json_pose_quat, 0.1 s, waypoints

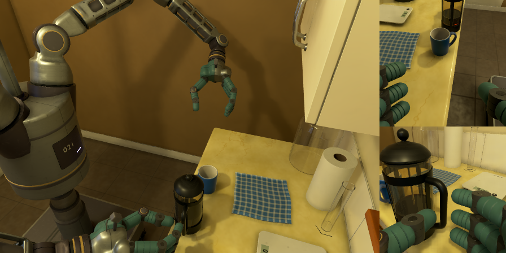R 716 -226 121, 70 67 -23, 69 -72 0, 23, tips 0 -25 231, 37 26 234, 0 26 234, -37 25 234. L 697 359 216, 14 -79 -59, -98 -18 0, 117, tips 0 74 232, 37 -71 235, 0 -71 235, -37 -71 235. Camera 915 -652 855, -25 77 -59, 95 31 1
{"right": {"position": [0.716, -0.226, 0.121], "rotation": [0.231, -0.729, -0.292, -0.574], "gripper": 0.023, "thumb": [0.000, -0.025, 0.231], "index": [0.037, 0.026, 0.234], "middle": [0.000, 0.026, 0.234], "ring": [-0.037, 0.025, 0.234]}, "left": {"position": [0.697, 0.359, 0.216], "rotation": [0.291, 0.686, -0.571, 0.346], "gripper": 0.117, "thumb": [0.000, 0.074, 0.232], "index": [0.037, -0.071, 0.235], "middle": [0.000, -0.071, 0.235], "ring": [-0.037, -0.071, 0.235]}}

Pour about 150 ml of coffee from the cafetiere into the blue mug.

{"right": {"position": [0.729, -0.213, 0.113], "rotation": [0.214, -0.740, -0.280, -0.573], "gripper": 0.025, "thumb": [0.000, -0.028, 0.232], "index": [0.037, 0.026, 0.235], "middle": [0.000, 0.027, 0.234], "ring": [-0.037, 0.026, 0.235]}, "left": {"position": [0.697, 0.360, 0.216], "rotation": [0.291, 0.685, -0.570, 0.346], "thumb": [0.000, 0.075, 0.232], "index": [0.037, -0.072, 0.235]}}
